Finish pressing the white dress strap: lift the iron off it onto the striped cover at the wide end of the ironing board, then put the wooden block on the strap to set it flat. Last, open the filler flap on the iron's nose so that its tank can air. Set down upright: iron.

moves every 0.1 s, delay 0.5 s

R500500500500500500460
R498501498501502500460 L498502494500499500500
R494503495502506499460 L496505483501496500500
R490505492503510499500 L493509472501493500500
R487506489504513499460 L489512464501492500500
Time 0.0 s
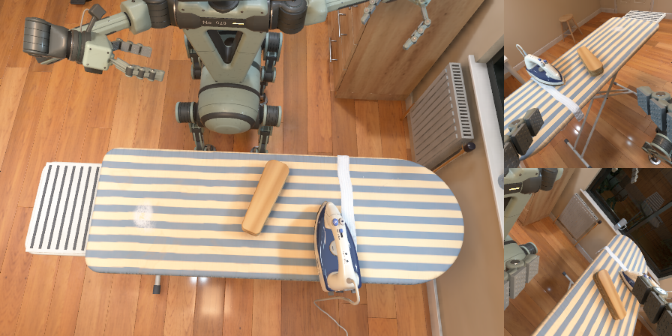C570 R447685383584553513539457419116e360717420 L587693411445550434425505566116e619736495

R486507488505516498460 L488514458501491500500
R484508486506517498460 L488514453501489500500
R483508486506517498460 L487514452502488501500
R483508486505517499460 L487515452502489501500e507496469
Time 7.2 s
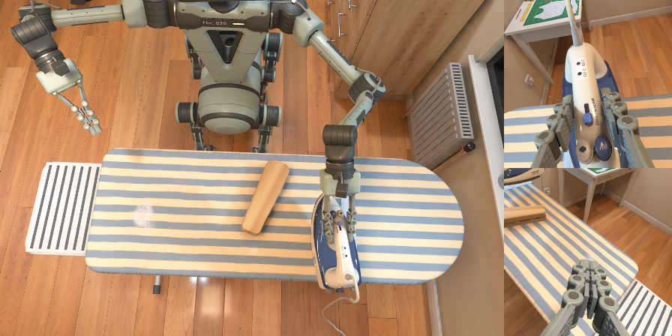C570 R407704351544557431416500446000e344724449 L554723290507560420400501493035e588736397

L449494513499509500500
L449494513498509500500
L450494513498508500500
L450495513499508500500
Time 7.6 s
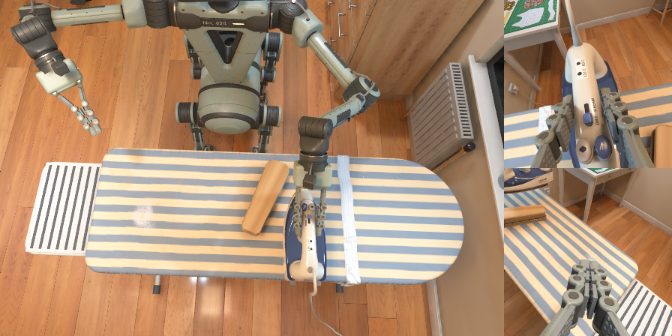C570 R407704351544557431416500446000e344724449 L534723295497560420400501504035e584736394

L450495513499508500500
L449496513499508500500
L449496513498509501500
L450496513498509501500
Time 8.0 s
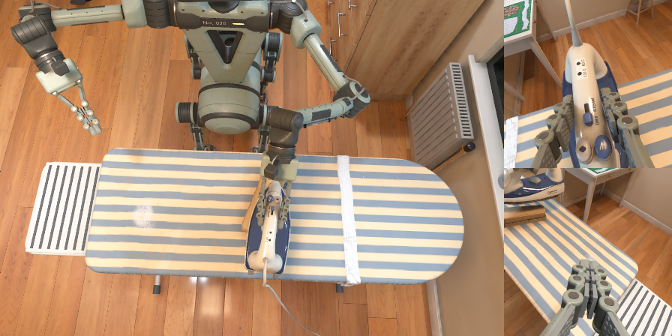C570 R407704351544557431416500446000e344724449 L512722300487560421401502517035e576736389

L451497513499508500500
L450497514499508500500
L449496514499508501500
L450497513499508501500
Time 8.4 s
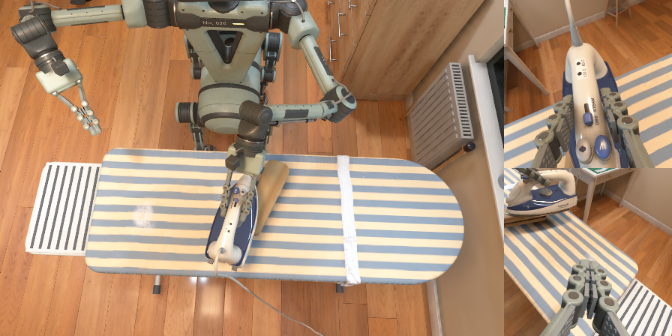C570 R407704351544557431416500446000e344724449 L489722305478561423404502529035e565734385

L451498513499508501500
L451498513499508501500
L453501513498508501500
L459512512498507501500
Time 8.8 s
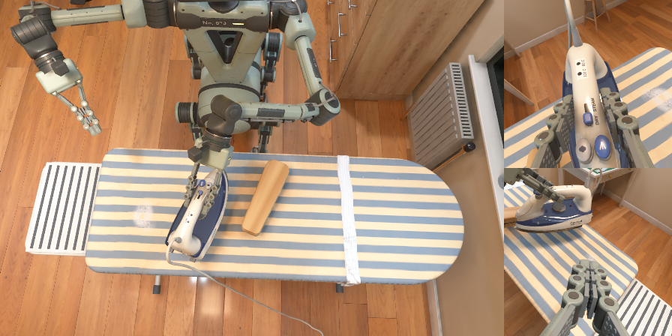C570 R406704351544557431416500446000e344724449 L467722310469561427409502540035e553733382

L469523509499505501500
L483528505499504501500
L494527503
L500522502
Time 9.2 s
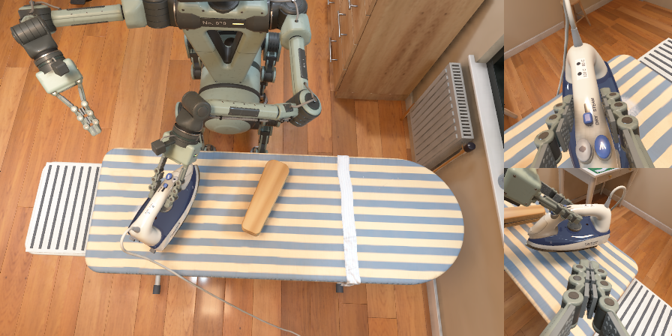C570 R406704351544557431416500446000e344724449 L444723315460561432414501551035e539731380

L500515502
L500508503
L501502502
hold
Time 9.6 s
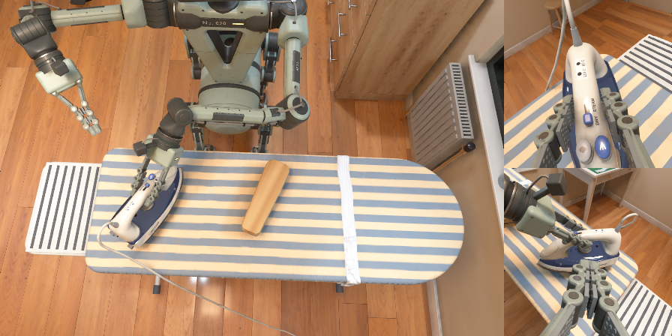C570 R406704351544557431416500446000e344724449 L432735318455560434418501557035e532736380

hold
hold
hold
hold
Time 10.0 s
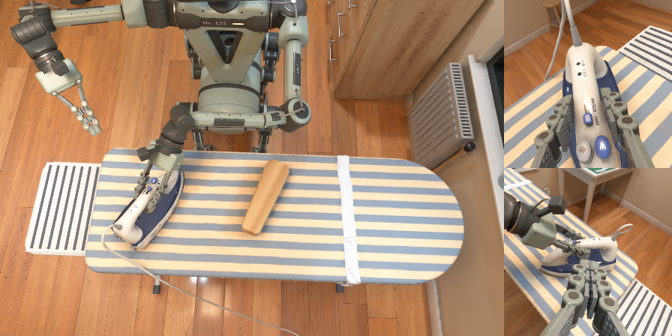C570 R406704351544557431416500446000e344724449 L432742318455560434418501557035e533741380

hold
hold
hold
L501501501501500500540
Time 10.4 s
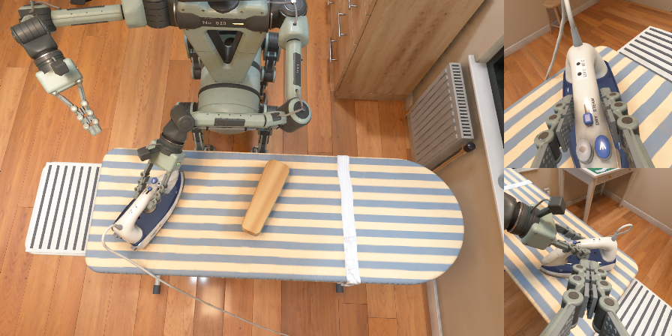C570 R406704351544557431416500446000e344724449 L432742318455560434418501557035e534742380

L501501501501500500540
L501501501500500500540
L501501501500500500540
L500502500501500500540
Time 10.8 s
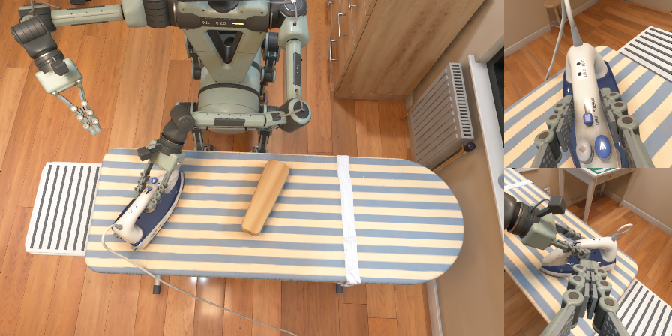C570 R406704351544557431416500446000e344724449 L432742318455560434418501557035e534742380

L500502499501500500540
L500501500500500500535
hold
hold
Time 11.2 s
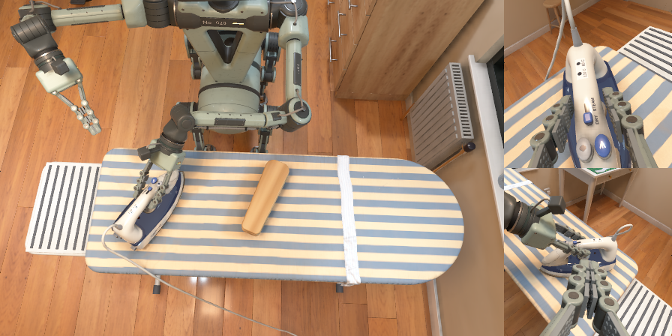C570 R407704351544557431416500446000e344724449 L432742318455560434418501557047e534742380

hold
L501499500
L503493504
L505484508
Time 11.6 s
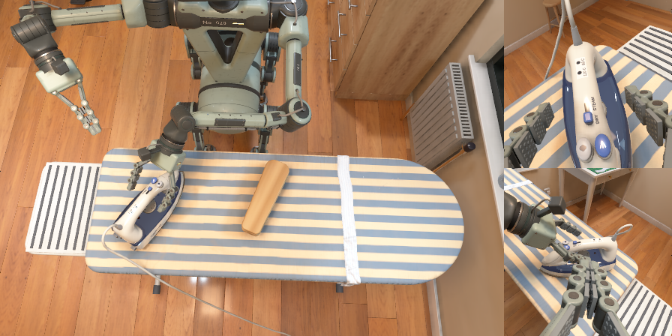C570 R406704351544557431416500446000e344724449 L432742318455560434418500557100e534742380

L508476512
L512470515
L521469517500499500500
L530471517
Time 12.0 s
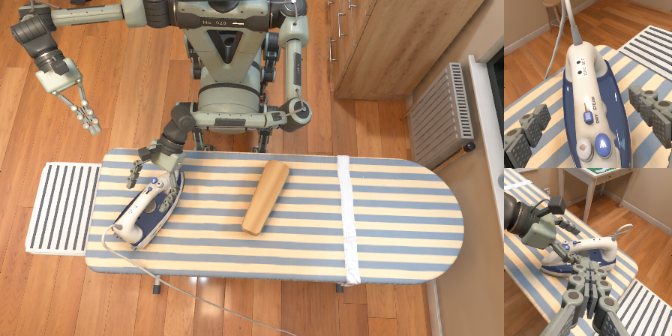C570 R406704351544557431416500446000e344724449 L432742318455560434418500557101e534742380

L540482514501498500500
L546492510501497500500
L549500507501497499500
L549505506501496499500
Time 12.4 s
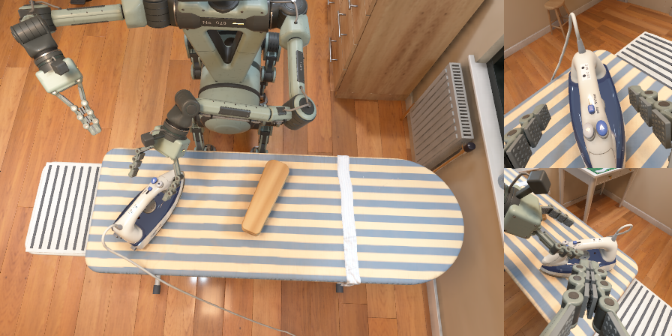C570 R406704351544557431416500446000e344724449 L437731324455560434418500557101e536737380

L549508505501496500500
L549510505501497499500
L550511505501497499500
L549512505501496499500
